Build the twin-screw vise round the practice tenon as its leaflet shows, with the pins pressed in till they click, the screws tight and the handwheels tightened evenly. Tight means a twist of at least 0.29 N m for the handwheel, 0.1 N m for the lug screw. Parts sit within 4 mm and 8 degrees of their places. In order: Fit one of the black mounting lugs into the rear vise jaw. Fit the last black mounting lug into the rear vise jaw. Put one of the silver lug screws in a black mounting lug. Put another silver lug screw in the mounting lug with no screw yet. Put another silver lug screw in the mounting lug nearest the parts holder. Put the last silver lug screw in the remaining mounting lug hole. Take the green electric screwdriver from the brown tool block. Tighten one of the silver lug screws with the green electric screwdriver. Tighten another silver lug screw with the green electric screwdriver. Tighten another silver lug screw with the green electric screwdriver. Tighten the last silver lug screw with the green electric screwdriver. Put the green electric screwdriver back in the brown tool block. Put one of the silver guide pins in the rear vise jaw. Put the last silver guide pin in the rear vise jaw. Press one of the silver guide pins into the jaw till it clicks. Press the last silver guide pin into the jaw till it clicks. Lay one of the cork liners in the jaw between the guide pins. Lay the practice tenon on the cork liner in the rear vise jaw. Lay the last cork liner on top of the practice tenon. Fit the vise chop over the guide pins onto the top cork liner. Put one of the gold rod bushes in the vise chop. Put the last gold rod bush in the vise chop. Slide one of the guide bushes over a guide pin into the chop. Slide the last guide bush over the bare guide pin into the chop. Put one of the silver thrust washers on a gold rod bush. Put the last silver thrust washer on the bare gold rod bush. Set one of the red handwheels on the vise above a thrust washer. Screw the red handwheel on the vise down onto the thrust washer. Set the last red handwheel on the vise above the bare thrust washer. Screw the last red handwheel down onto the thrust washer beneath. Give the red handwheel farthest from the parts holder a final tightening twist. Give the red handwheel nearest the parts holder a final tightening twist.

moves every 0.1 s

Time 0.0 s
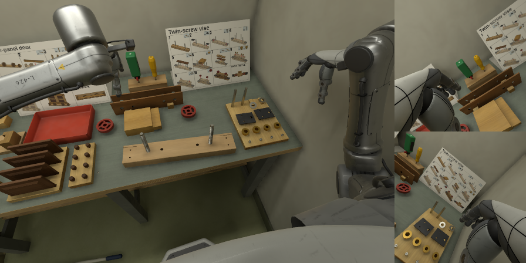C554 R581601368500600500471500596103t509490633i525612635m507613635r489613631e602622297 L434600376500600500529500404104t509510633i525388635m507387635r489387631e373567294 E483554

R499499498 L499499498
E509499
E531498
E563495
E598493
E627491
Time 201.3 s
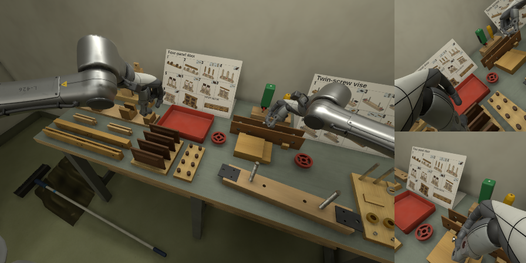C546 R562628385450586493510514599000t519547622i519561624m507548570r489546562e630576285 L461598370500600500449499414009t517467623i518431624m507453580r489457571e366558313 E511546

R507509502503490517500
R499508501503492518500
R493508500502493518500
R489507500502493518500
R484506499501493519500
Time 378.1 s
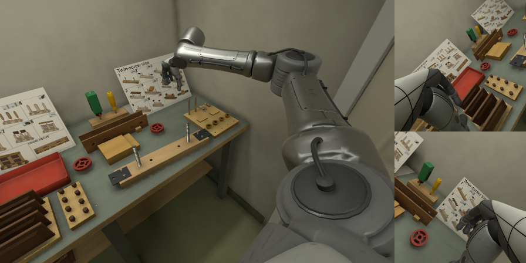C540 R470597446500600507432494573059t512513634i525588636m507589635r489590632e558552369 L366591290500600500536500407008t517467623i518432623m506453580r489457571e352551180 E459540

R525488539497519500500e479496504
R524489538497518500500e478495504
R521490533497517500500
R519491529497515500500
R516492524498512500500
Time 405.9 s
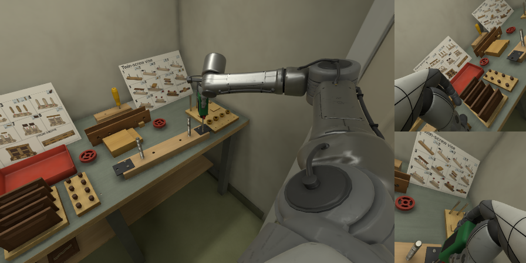C540 R501616439498600499485500599035t514524634i526575636m507576635r488574631e579554362 L366591291500600500536500407008t517467623i518432623m506453580r489457571e352552181 E459540

Rt500535489
Rt500535489
R502509499t500535489
Rt500535488
Rt500535488
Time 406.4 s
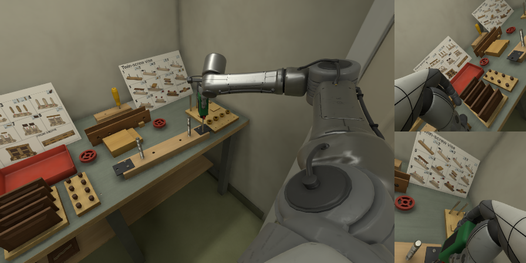C540 R501616439498600499485500599035t514524634i526575636m507576635r488574631e579555362 L366591291500600500536500407008t517467623i518432623m506453580r489457571e352552181 E459540

R501509498t500535488
Rt500535489
R501509499t500535489
Rt500535488
R502509499t500535488m499490497
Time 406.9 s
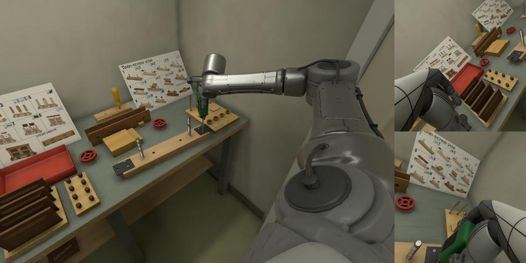C540 R501616439498600499485500599035t514524634i526575636m507576635r488574631e579555362 L366591291500600500536500407008t517467623i518432623m506453580r489457571e352552181 E459540

R502509498t500535488
R502509498t500535489
R501509498t500535488
R501509499t500535488
Rt500535488
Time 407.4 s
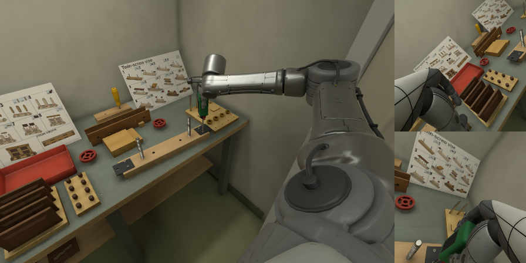C540 R501617439498600500485500599035t514523634i526575636m507576635r488574631e579555362 L366591291500600500536500407008t517467623i518432623m506453580r489457571e352552181 E459540

R501510499t500535488
Rt500535488
R502509498t500535489
Rt500534489m498488497
R502510498t500534489
Rt500534489
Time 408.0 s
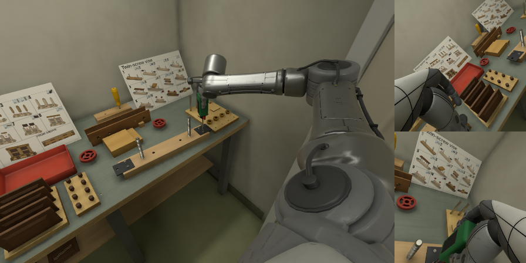C540 R501617439498600499483500598036t514524634i527575636m507578635r488574631e579555362 L366591291500600500536500407008t517467623i518432623m506453580r489457571e352552181 E459540

Rt500534489
Rt503534489r501495499
Rt503535489
Rt503535489
Rt503535489
Rt503535489
Rt503535489
Rt503535489
R502510499499501500500t503535489
R502509498499498500500t504535489m499489497
R502509498499496500500t504535489
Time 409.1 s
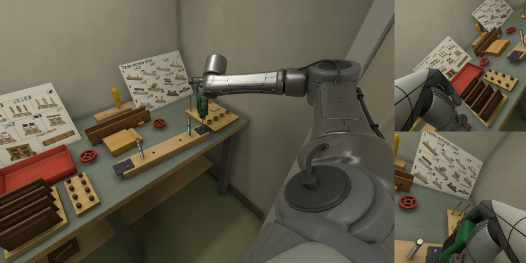C540 R501617439498600499480500598036t514524634i527575636m507577635r488573631e579555362 L365591291500600500536500407008t517467623i518432623m506453580r489457571e352552181 E459540

R502508499499495499500t503535489
R503507499499496499500t504535489r500495499
R502505499t503535488
R502503499t503535488
R502501499t503535488
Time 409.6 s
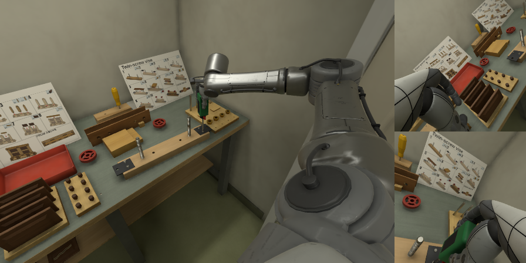C540 R501617439498600498475501597036t514524634i526575636m507577635r487573632e580554361 L366591290500600500536500407008t517467623i518432623m506453580r489457571e352551181 E459540

R502498498t503535488
R501495498t503535488
R500492498t503535489r501495498
R500489498t503535489
R500487498t503535489
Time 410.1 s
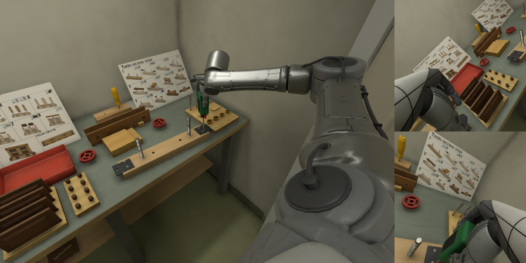C540 R501614438498600498475501597036t514524634i526575636m507577635r487573631e581553360 L366590290500600500536500407008t517467623i518432623m506453580r489457571e352551180 E459540

Rt503535488r501496499
Rt503535488
Rt503535488
Rt503535488
Rt503535488
R500497498t503535488
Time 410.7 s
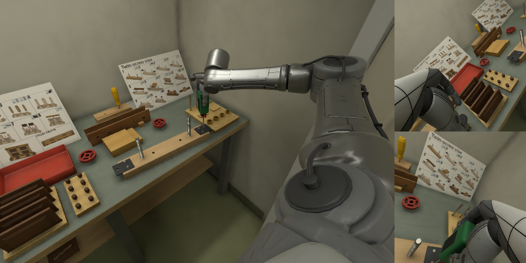C540 R501614438499600498475502597036t514524634i526575636m507577635r488573632e580552360 L366591290500600500536500407008t517467623i518432623m506453580r489457571e352551180 E459540

R500491498501499501500t503535488
R499483498501498501500t503535488
R499474498501498501500t503535488
R499467498t503535488
R500457498501499500500t503535488
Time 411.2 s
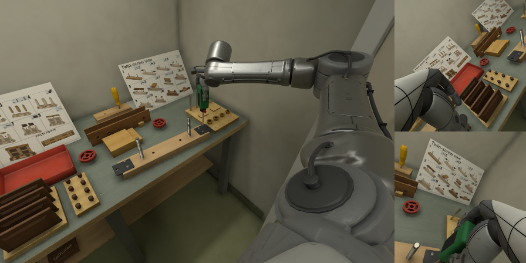C540 R501605438497600499473500596036t514524634i526575636m507577635r488573632e582549360 L366591290500600500536500407008t517467623i518432623m506453580r489457571e352551180 E459540

R500449497t503535488
R498443496t503535488
R493443493t502535488
R482455484500495500500t502535488e488487505
R468471474500488499500t502535488e488491505
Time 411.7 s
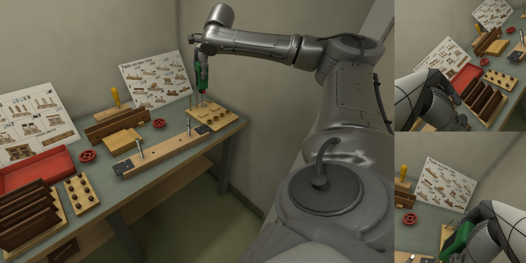C540 R498580435497600500470499596036t514524634i526575636m507577635r488573632e580540360 L366590290500600500536500407008t517467623i518432623m506453580r489457571e351551180 E459540

R459487467500483499500t502535488
R455494464500482500500t502535488
R454498463500483500500t502535488
R454498463500484500500t502535488
R454498463500483500500t502535488
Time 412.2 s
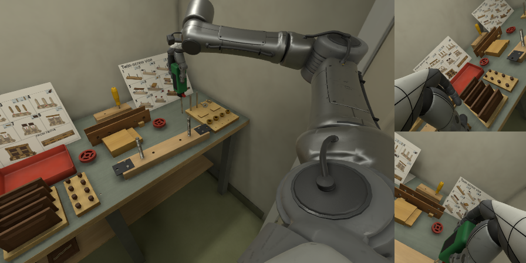C540 R476577418499600500444500583036t514524634i526575636m507577635r488573632e573541364 L366590290500600500536500407008t517467623i518432623m506453580r489457571e352551180 E459540

R454498462500483500500t502535488
R454498462500483500500t502535488
R455498463500484500500t502535488e469506511
R455498463500483500500t502535488e468505510
R455498463501483500500t502535488e466504509
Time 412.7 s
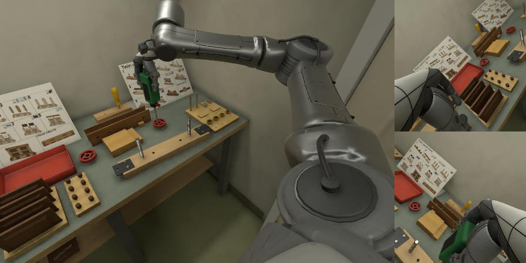C540 R452577400500600500422500563036t514524634i526575636m507577635r488573632e559544369 L366591290500600500536500407008t517467623i518432623m506453580r489457571e352551180 E459540

R454497463500483500500t502535488
R454497464500484500500t502535488
R455500464500483501500t502535488
R458505465501483501500t502535488
R468519473500487501500t502535488
